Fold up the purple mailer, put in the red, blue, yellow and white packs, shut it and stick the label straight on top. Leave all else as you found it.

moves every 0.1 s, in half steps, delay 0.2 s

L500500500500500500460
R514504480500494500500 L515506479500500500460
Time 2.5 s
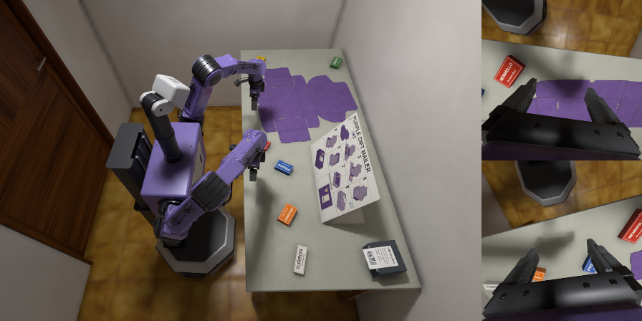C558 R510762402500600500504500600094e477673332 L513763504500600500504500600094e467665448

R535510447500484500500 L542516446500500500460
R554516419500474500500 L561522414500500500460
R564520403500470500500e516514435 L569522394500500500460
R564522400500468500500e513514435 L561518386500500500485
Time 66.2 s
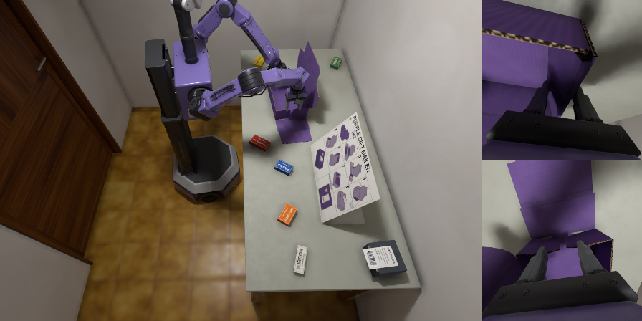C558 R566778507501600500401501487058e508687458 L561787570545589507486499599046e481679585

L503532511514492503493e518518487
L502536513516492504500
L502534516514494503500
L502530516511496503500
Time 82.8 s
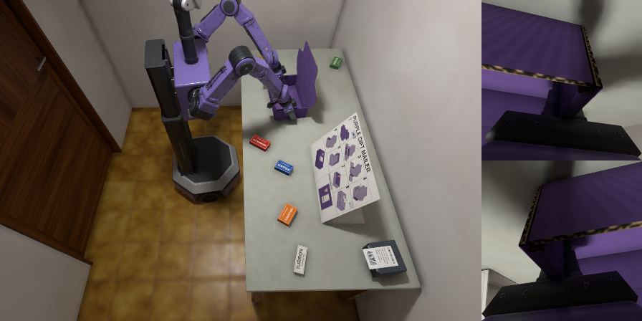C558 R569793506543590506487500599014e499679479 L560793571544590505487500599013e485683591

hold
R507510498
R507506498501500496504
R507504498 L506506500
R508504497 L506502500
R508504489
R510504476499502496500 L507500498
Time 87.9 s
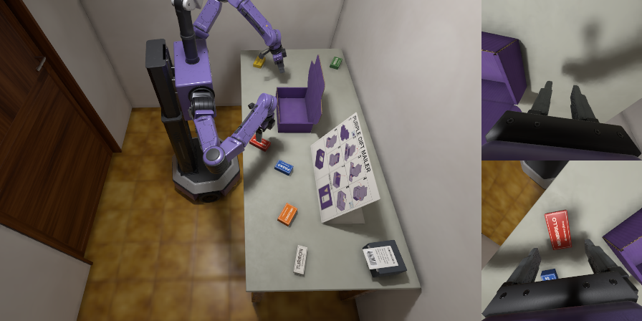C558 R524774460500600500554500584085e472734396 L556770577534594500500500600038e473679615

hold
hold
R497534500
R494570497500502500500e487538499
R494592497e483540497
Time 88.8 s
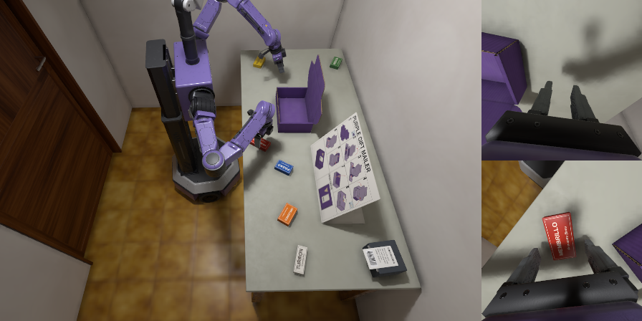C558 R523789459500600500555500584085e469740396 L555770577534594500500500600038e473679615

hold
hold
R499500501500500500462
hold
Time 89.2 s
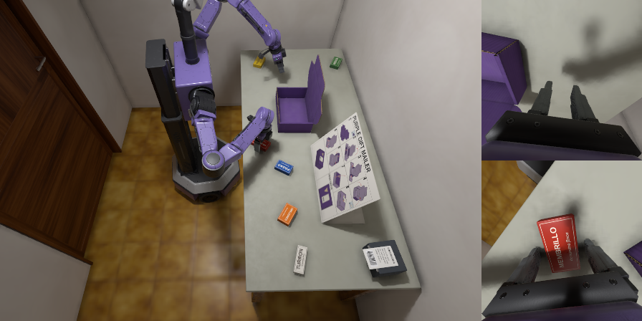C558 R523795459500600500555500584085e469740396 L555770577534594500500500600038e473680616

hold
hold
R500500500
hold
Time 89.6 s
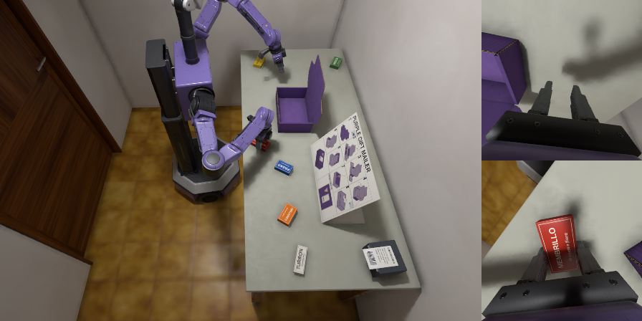C558 R523795459500600500555500584055e469740396 L555770577534594500500500600038e473680616

hold
R500470500500500500490
R501438501
R509412508500498500500
R517406517500492500500
R532410531500486500500
R543418542500482500500
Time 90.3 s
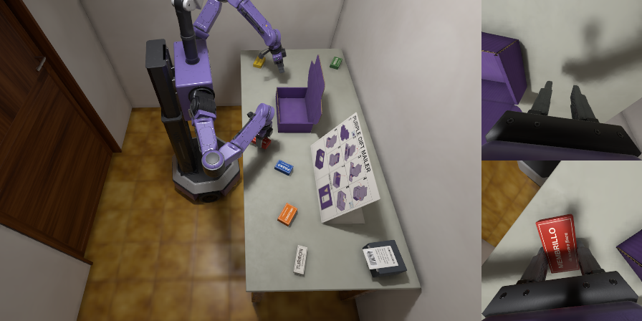C558 R524785460500600500554500584054e471735396 L555770577534594500500500600038e473680616

R560434556500478500500
R573448568500472500500
R583464578501468499500
R587476585501466499500
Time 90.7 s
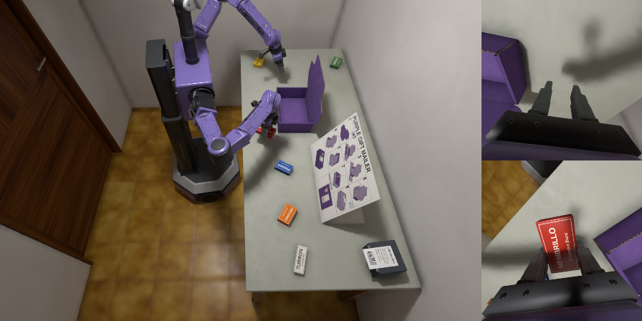C558 R534771469499600499543501591054e482713403 L555770577534594500500500600038e473680616

R592486587501466499500e587448588
R593494588501468499500e587468591
R593498588503468500500e583484592
R592502589504468499500e578494595
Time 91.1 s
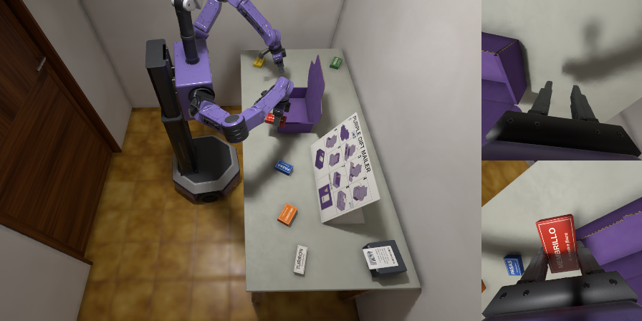C558 R547768481499600499526502596054e498701419 L555770577534594500500500600038e473679615

R592504589501468499500e572506598
R586506584501470499500
R562506560501478499500
hold
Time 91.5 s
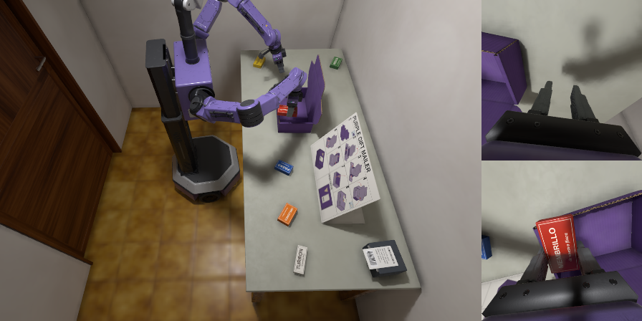C558 R564768498499600499506501600054e511701436 L555770577534594500500500600038e473679615

hold
hold
hold
hold
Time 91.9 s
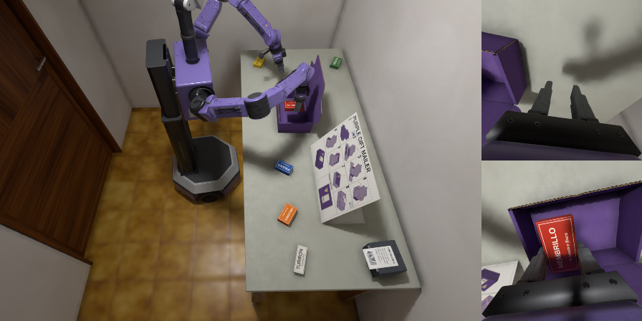C558 R568768502500600500500500600054e513702440 L555770577534594500500500600038e473679616

R503534500
R501566499
R500592497e516536498 L499500499
R500592497e517540497
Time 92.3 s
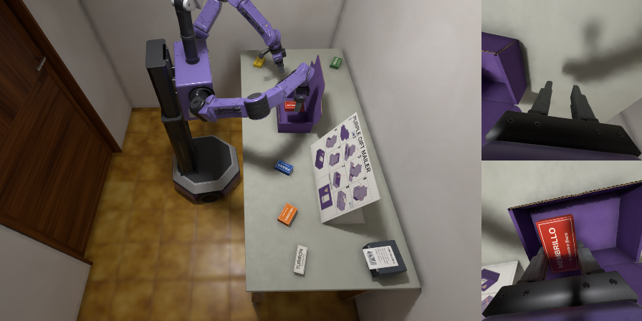C558 R569771502500600500500500600054e514704440 L555770577534594500500500600038e473679616

R499584499e516538498
R500572500e513532501
R499556501
R500542500
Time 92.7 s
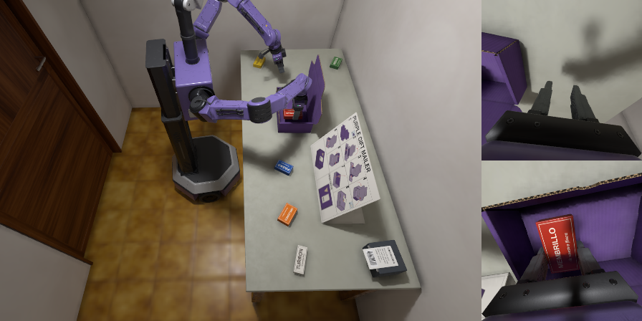C558 R569788502499600500500500600054e517710440 L555770577534594500500500600038e473679615

R500524500
R499512499500500500517
hold
hold
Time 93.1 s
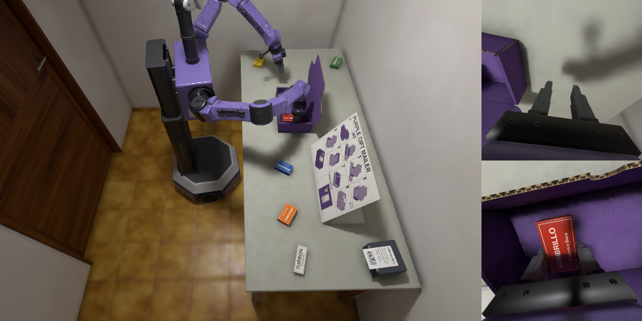C558 R569794502500600500500500600069e518712441 L555770577534594500500500600038e473679615

hold
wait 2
R500454500
R499410499500500500509e483464492
R497384486501502499500e473454479
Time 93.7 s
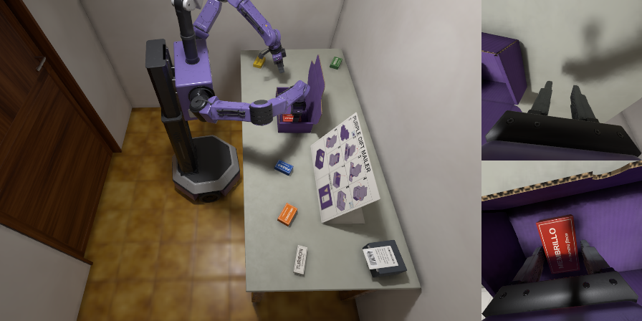C558 R569794502499600500500500600071e518712441 L555770577534594500500500600038e473679616

R491390469500506500500e468458469
R488408444500510500500e461466454
R483426422499514501500e455474443
R479450401499516501500e447488426
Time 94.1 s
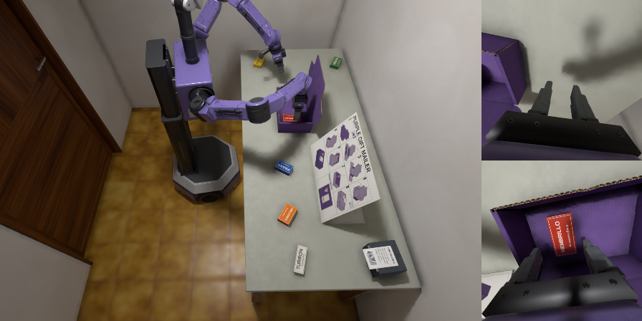C558 R568776499500600500502500600080e512704436 L555770577534594500500500600038e473679616

R474468383499520501500e441502417
R473486373499520501500e435514412
R473500367499520501500e432528412
R473514367499520501500e432542415
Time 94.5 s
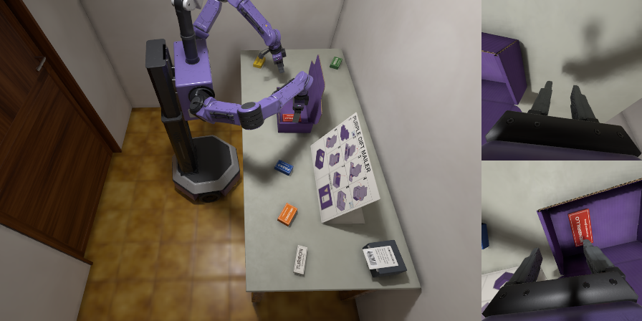C558 R564767479501600500514500599080e502704422 L555770577534594500500500600038e473680616

R471526369499520501500
R471534369499518501500
R469536369499518501500
R467532370499522501500
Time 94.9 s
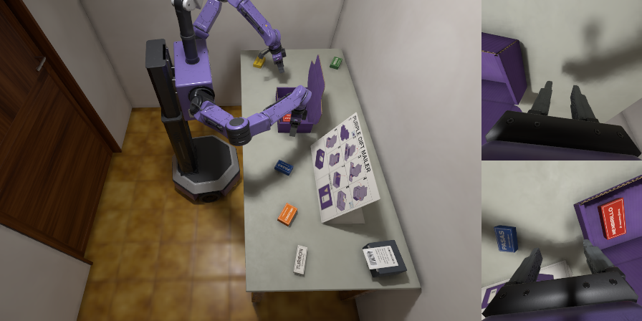C558 R560770457501600500525500597080e491712408 L555770577534594500500500600038e473679616

R464524373499526501500
R460510375499532501500
R456498382499534501500
R466496417499526501500
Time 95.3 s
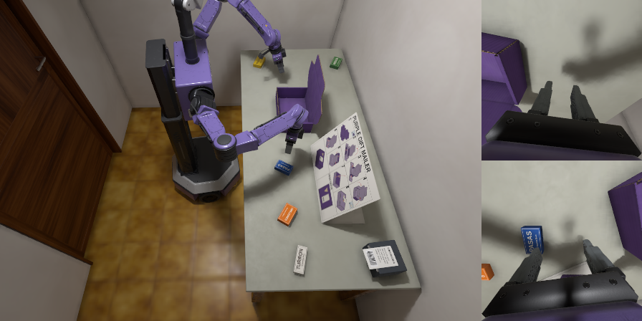C558 R555774437501600500536499593080e478724399 L555770577534594500500500600038e473679616

R481498456
hold
R500500497499502501500
R500500500
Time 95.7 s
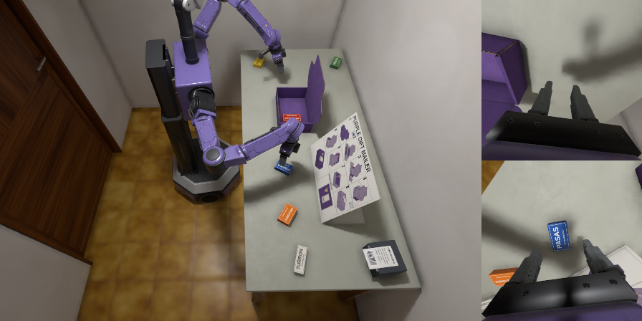C558 R550774424501600500549499587080e472733396 L555770577534594500500500600038e473679616

hold
R497520497
R497554497500502500500
R496582496
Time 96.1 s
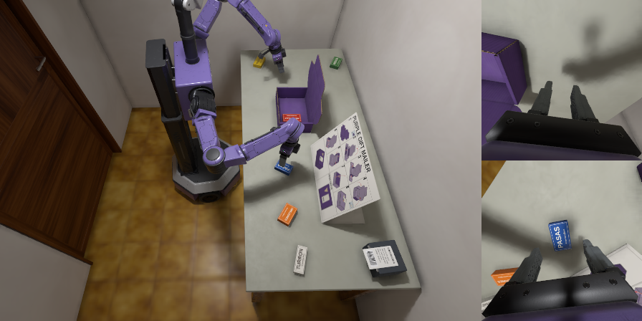C558 R550774424500600500549500587080e472733396 L555770577534594500500500600038e473679615

R497590497500502500500
R497582497
R497570500
R499550501
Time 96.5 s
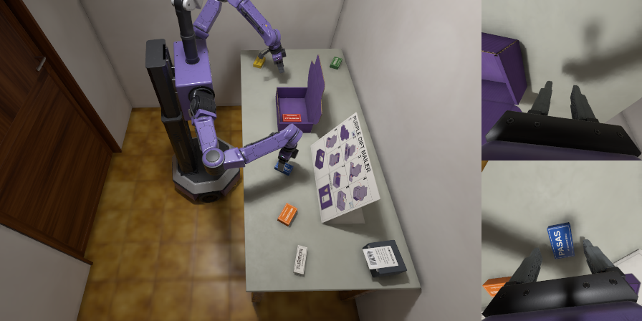C558 R549788423500600500550500587080e470736396 L555770577534594500500500600038e473679615

R500528500
hold
hold
R500498500500500500462
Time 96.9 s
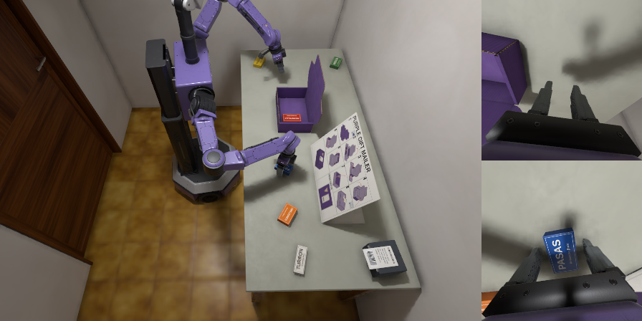C558 R549795423500600500550500587080e470737396 L555770577534594500500500600038e473679615

hold
hold
hold
hold
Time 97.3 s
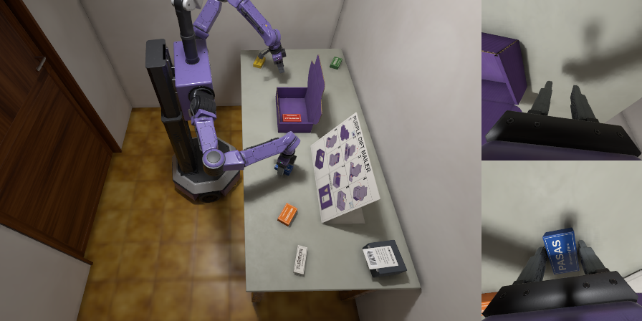C558 R549795423500600500550500587049e470737396 L555770577534594500500500600038e473679615

hold
R500500500500500500490
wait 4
R499466501
R499432501
R506402506500496500500
R511392511500490500500
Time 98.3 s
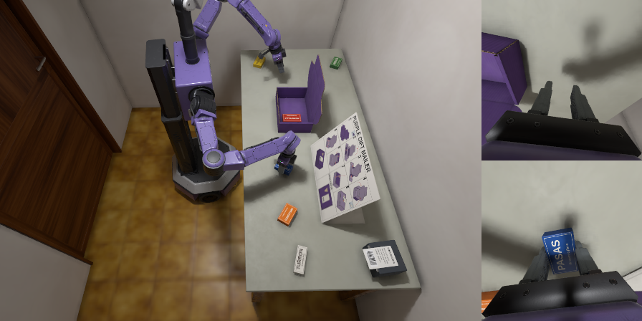C558 R549788423500600500550500587049e470737396 L555770577534594500500500600038e473679615

R523394522500480500500
R532404534500474500500
R539424549500468500500
R543444567500464500500
